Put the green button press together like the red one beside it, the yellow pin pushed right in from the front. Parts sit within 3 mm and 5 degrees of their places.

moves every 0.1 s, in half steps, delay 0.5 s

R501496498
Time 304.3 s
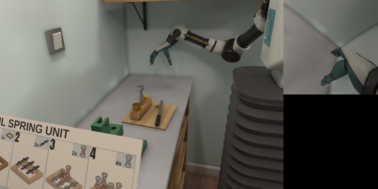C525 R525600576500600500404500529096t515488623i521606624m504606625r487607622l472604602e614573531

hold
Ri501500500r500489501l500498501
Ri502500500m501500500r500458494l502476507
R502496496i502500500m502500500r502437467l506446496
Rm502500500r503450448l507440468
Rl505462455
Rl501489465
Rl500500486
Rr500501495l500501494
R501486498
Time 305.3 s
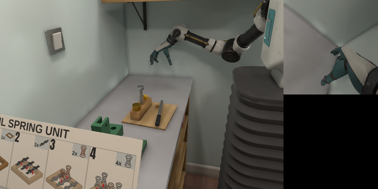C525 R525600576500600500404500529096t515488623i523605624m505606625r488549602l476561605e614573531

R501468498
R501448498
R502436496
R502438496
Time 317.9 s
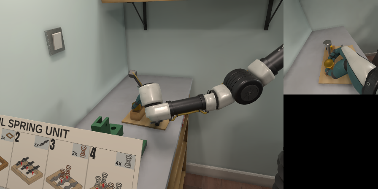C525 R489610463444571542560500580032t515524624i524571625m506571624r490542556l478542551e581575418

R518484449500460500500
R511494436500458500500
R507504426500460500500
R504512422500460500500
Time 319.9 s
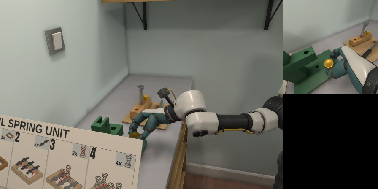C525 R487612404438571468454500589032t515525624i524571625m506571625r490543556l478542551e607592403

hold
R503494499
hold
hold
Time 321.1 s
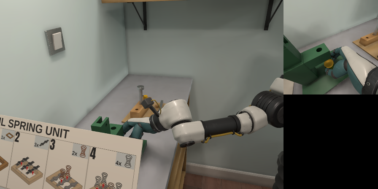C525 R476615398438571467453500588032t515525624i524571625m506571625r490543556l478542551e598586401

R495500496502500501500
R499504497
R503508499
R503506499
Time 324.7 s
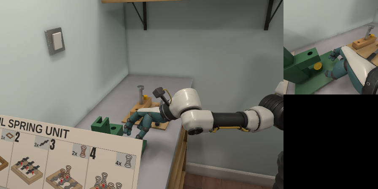C525 R488607409441575469450497587040t516519625i524574625m506575625r490540566l479539560e607593406

R506448607514480489500l500500501
R504452608512480488500
R504456611513480486500
R506464612513480486500
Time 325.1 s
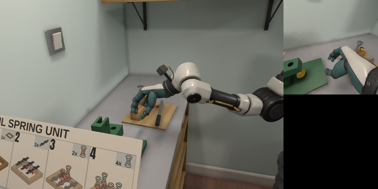C525 R493596433453583471439493579027t516527623i523569625m506570625r490541565l479539559e605593426

R508474613511478486500
R507484614507478486500
R510496613504478487500
R512512614503480490500
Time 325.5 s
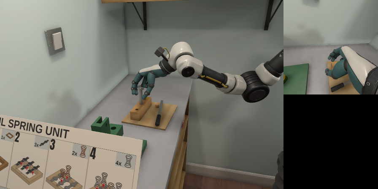C525 R494588455464589473428492569035t515522624i524572625m506572625r490540566l479539560e602584451

R512530608501482494500
R511546601500484496500
R512562590499488497500
R508574575500492500500
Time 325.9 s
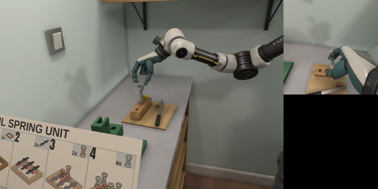C525 R495587478478594473418497556035t515522624i524572625m506572625r490540566l479539560e604570473

R507576554500494500500
R501564529500496500500
R499542511500498500500
hold
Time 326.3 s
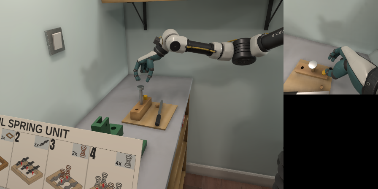C525 R497595497483594471412499548035t515522624i524572625m506572625r490540566l479539560e606561481

R504500497500500500500
hold
hold
hold
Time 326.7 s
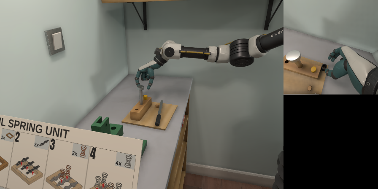C525 R497609505484594469411500545035t515522624i524572625m506572625r490540566l479539560e602563477

hold
hold
hold
hold
R500512491
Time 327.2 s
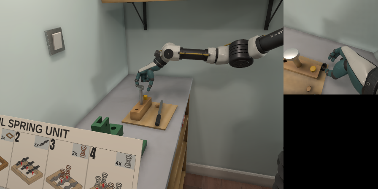C525 R497610505484594469411500545035t515522624i524572625m506572625r490540566l479539560e602563477

R498528486
R495536482
R495530487
R497526488
R501520489
R501508494
R502500496
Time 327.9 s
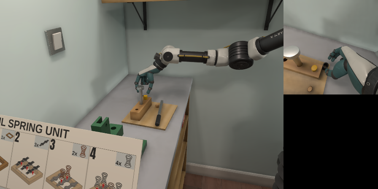C525 R496615503484594469411500545035t515522624i524572625m506572625r490540566l479539560e600565474

hold
Rt500505500i500494500m500495500
Rt500511500i500488500m500489500
Rt500508500i500492500m500492500
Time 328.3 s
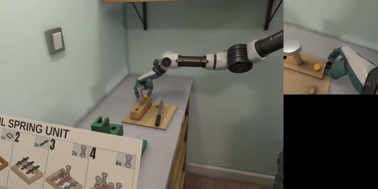C525 R495620501484594469411500545035t515522624i524572625m506572625r490540566l479539560e599567472

Rt501504499i500498499m500499499r500500499l500500499
Rt501508498i499498499m500499499r500500497l501500497
Rt501511497i499496498m500497498
Rt501509498m500496499r500500497l501501497
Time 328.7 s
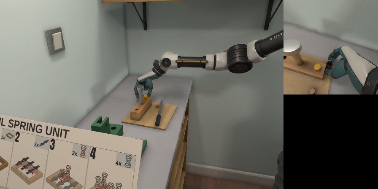C525 R495620501484594469411500545025t515527624i524566626m506567625r490540566l479539560e598567471

Ri499494499m500495499r500500497l501500497
Rl500500498
Rt500509498r499500497l500500498
Rl500500498
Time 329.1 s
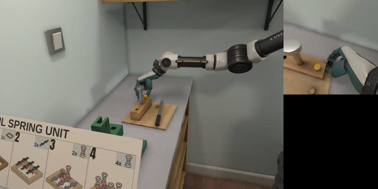C525 R495620501484594469411500545019t515531624i524565625m506565625r490540564l479539558e598567471

Rr500500497l500501498
R504486497
R504470497
R504450497r500501498l500501498
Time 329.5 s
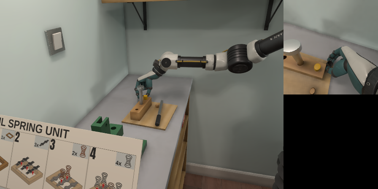C525 R495620501484594469411500545019t515530624i523564625m506564625r490540560l479539554e598567471

R504436497
R502418492501504498500
R493400481503510495500r499502499l500501500
R488392465505516494500
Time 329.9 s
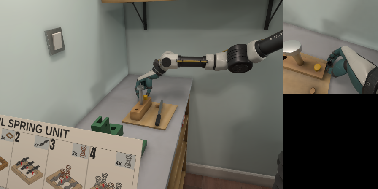C525 R495616501484594469411500545019t515531624i523564625m506565625r490540558l479540553e599567472

R482394449505518494500
R482408431504518495500
R481420415504518495500
R482438403503518495500
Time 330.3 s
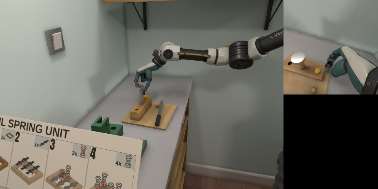C525 R495603500485594471412501548019t515531624i523564625m506565625r490542556l478541551e601563476

R482450394502516496500
R487462389501516498500
R490470387498514499500
R493476386496514498500
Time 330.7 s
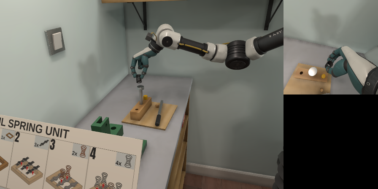C525 R491585488485596476419502559019t515531624i523564625m506565625r490543556l478542551e594564470

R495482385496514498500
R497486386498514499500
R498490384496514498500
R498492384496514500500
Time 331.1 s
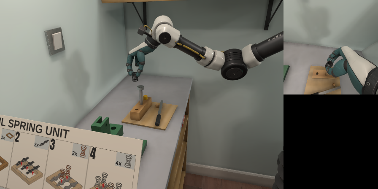C525 R488576464484596478427503569019t515531624i523564625m506565625r490543556l478542551e585569453

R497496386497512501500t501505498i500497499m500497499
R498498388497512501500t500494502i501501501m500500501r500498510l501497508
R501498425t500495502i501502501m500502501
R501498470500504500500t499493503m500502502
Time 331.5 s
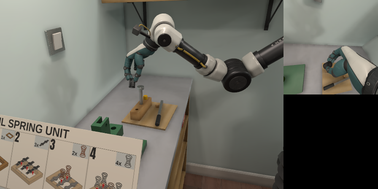C525 R487574443482596478434505575009t515537623i523560625m506561624r490543556l478542551e579572431

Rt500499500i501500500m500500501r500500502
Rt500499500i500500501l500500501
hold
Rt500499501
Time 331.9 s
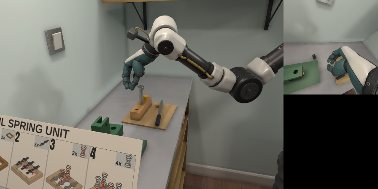C525 R486574422480595477440506580010t515535624i524560625m506561624r490540565l479539558e578572412

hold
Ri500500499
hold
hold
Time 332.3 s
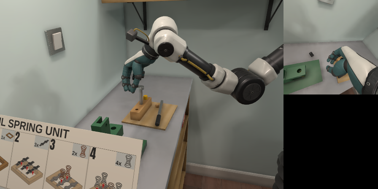C525 R486574423480595478440506580012t515534624i524560626m506561625r490541566l478539560e578571412

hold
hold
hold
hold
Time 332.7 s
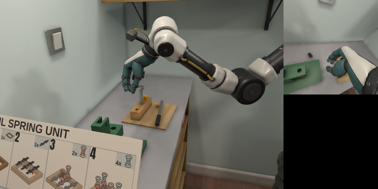C525 R486574423480595478440506580012t515533625i524560625m506561625r490541566l478539560e578571412

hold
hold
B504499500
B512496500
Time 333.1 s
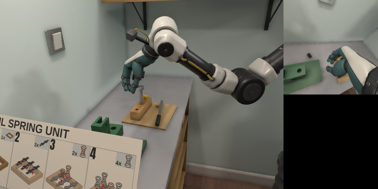C525 R486574423480595478440506580012t515533625i524560625m506561625r490541566l478539560e578571412

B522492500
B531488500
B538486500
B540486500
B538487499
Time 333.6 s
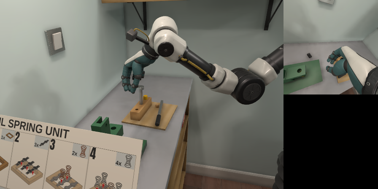C525 R486574423480595478440506580012t515533625i524560625m506561625r490541566l478539560e576571412

B533488499
B525491500
B514495500
hold
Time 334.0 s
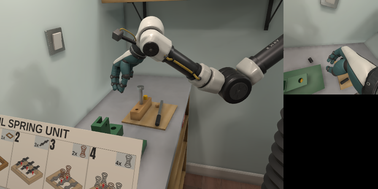C525 R471574425480595477440506580012t515533625i524560625m506561625r490541566l478539560e560571415

hold
hold
hold
hold
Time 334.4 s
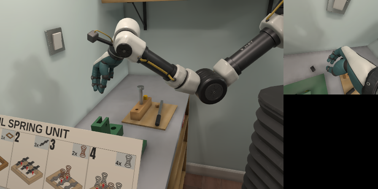C525 R457575427480595478440507580012t515533625i524560625m506561625r490541566l478539560e549572416

hold
hold
hold
hold
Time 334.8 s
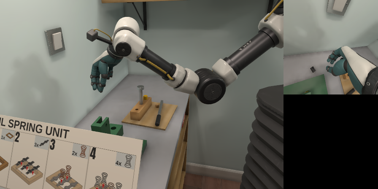C525 R458574427480595478440506580012t515533625i524560625m506561625r490541566l478539560e549572416

hold
hold
R501498498505494503500t500490500i500511500m500510500
R504498497509486504500t500488500i500512500m500511500
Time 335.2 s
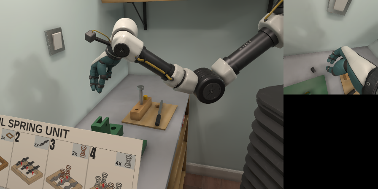C525 R457574427480595478441506580012t515533625i524560625m506561625r490541566l478539560e549571416

R505500498514476507500m500509500
R505502498517468510500
R505510498519466511500
R504514495520464510500
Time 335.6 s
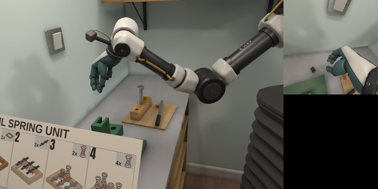C525 R457574427480595478440506580013t515533625i524561625m506561625r490541566l478539560e549572416

R504516495518464509500
R505518498518464509500
R505520498518464509500
R506520496518464509500
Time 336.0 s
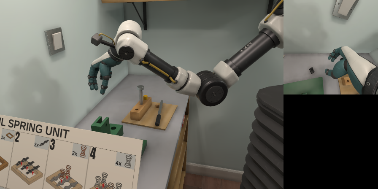C525 R458575427478596484427495568035t515522625i524572625m506572625r490541566l478539560e554576417

R506520496517464510500
R506520496515464510500
R506518496515464510500
R505516498517462510500
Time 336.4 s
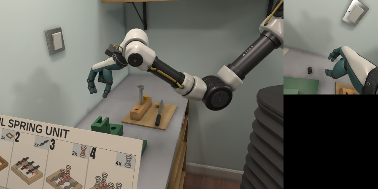C525 R458580427476597491413483547036t515521625i524572625m506572625r490541566l478539560e559582421

R506514496517462510500
R506512496517464510500
R504510495517466510500
R504508497517464510500
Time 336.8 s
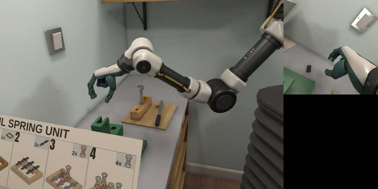C525 R459585427471595496406472518036t515521625i524572625m506572625r490541566l478539560e565586426

R505506498517464510500
R505506498518466513500
R505506498518466513500
R504504497519464511500
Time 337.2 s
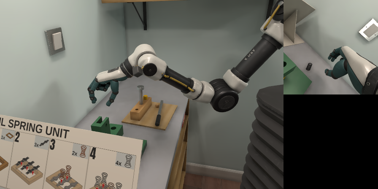C525 R459588427464593499407464489036t515521625i524572625m506572625r490541566l478539560e569589433

R504504497519464511500
R504506497519466511500
R505508498522466510500
R504508495522466510500
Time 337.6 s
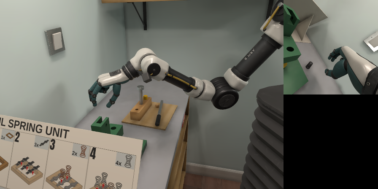C525 R459590426457591501415460466036t515521625i524572625m506572625r490541566l478539560e572589439

R504510495522466510500
R504512495520466510500
R504516495520464510500
R503518495520464510500
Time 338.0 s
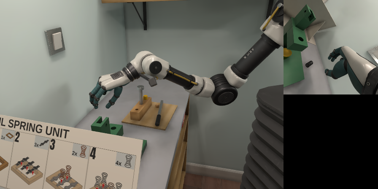C525 R459591426450587502429461441036t515521625i524572625m506572625r490541566l478539560e573588445

R503522493522464510500
R502524492520466510500
R501530489520466510500
R497534488520466510500
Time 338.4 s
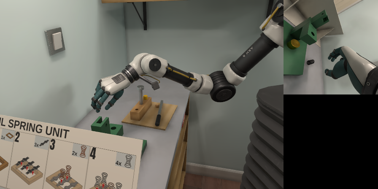C525 R459595426443582501451467419036t515521625i524572625m506572625r490541566l478539560e572586450

R494542484522466510500
R492544480521466512500
R488552474521466512500
R485552471519468511500
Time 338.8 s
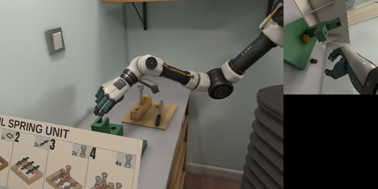C525 R459600424437578498474477406036t515521625i524572625m506572625r490541566l478539560e570585451

R487546472516474508500
R491532478513482506500
R495516487
R501504494504498502500
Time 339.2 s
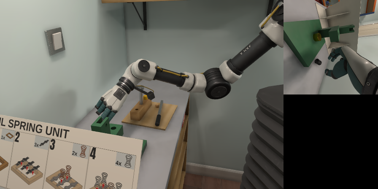C525 R457608421433574494496489401036t515521625i524572625m506572625r490541566l478539560e566583446

R503496499
hold
hold
hold
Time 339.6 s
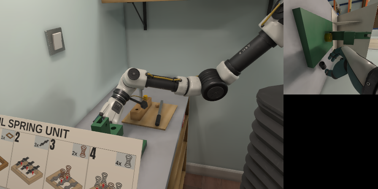C525 R454618416430571490513499401036t515521625i524572625m506572625r490541566l478539560e562582440

hold
R500496500
hold
hold
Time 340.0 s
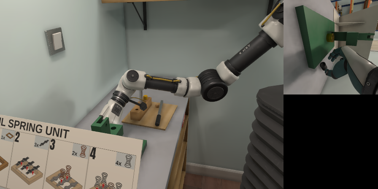C525 R454618416430571491512500401036t515521625i524572625m506572625r490541566l478539560e562582440

hold
R490510497500498500500
R478522496
R473526496
R478520496
R482516496
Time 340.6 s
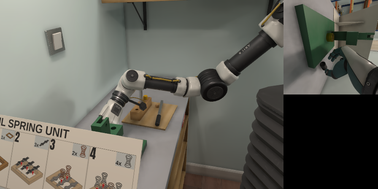C525 R454618416430571491512500401036t515521625i524572625m506572625r490541566l478539560e561582440

R487512496
R493506497
hold
hold
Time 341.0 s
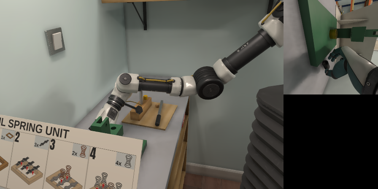C525 R448623416430571490513500401036t515521625i524572625m506572625r490541566l478539560e555577437

Rt500507500i500495500m500494500
Ri500489500m500489500
Rt500507500i500489500m500493500
Rt500506500i500495500m500495500
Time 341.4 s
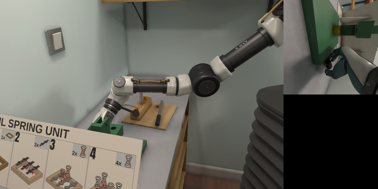C525 R447625415430571490513500401036t515521625i524572625m506572625r490541566l478539560e552574435

Rt500503499i500500499m500499500
Rt501507498i499498499m500497499r500500499l501500499
Rt502511497i499495499m500496498r500500497l501500497
Rt502511497i499494499m500495498
Rt502512497i499493498m500494498r500500497l501500497
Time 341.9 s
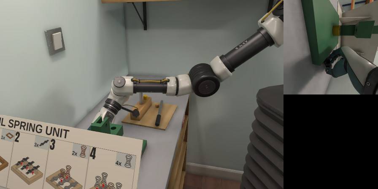C525 R447625415430571490513500401021t515527625i524563626m506563625r490541566l478539560e552574435

Rr500500497l501501497
hold
Rt501512497r500500497l500500498
Rl500500498
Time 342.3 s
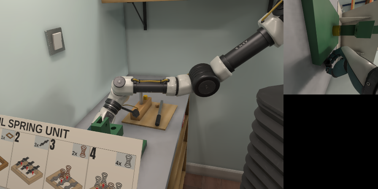C525 R447625415430571490513500401019t515529624i524564626m506562625r490541564l479539558e552574435

Rr500501497l500500498
R503486499
R503470499
R503456499r500501498l500501499
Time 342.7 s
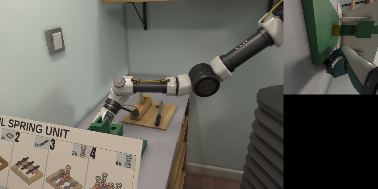C525 R447625415430571490513500401019t515529624i524564625m506562625r490540559l479539554e552574435

R503452499
R501462498
R501478498
Rr499501499l500501499
hold
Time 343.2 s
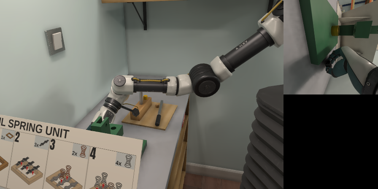C525 R447622415430571491513500401019t515529624i524564625m506562625r490541557l479540552e553575436

R504496497
hold
hold
hold
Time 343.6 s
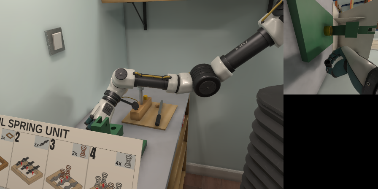C525 R446616415430571491513500401019t515529624i524564625m506562625r490543556l478542551e553575437

hold
R510486503496502494500
R517472506491506487500
R528456511485510480500
R534448512483514474500
R539442512483516470500
R540440508482516469500
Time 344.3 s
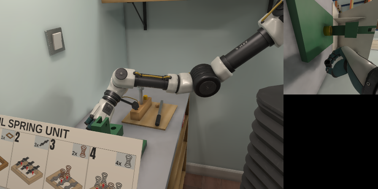C525 R447616415431572490513499401019t515529624i524564625m506562625r489543555l478542550e554575437

R542440505482516469500
R542440500482516467500
R544442492482516467500
R544444488482516467500
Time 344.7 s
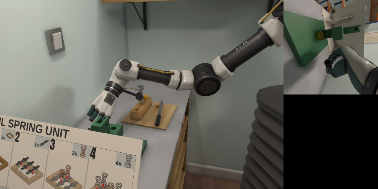C525 R455606418445583488501486401019t515529624i524564625m506562625r489543555l478542550e556576442

R545448480482514467500
R543452474482514467500
R542458467483514465500
R540464464483514465500
